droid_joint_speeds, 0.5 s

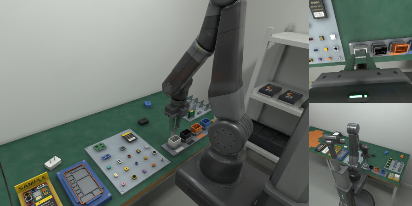R joints -11 21 129 0 30 11, 314 -19 114, 0 0 -100, 0 -100 0, 32. Torso joints 475. Base. Camera -154 569 643, 63 -61 -48, -66 -74 6

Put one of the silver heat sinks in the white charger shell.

[0.00, 0.08, 0.02, 0.00, -0.10, 0.00, 1.00, 0.000, 0.000, 0.000, 0.000]
